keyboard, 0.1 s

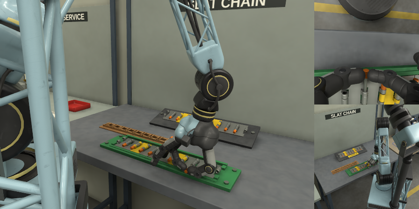R 94 371 626, -18 98 9, -82 -20 53, 3, tips 0 -15 158, 30 94 176, 0 11 160, -30 95 176. Camera 394, 1 26 96, 100 -2 0

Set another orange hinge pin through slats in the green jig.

> d3 w4 x3
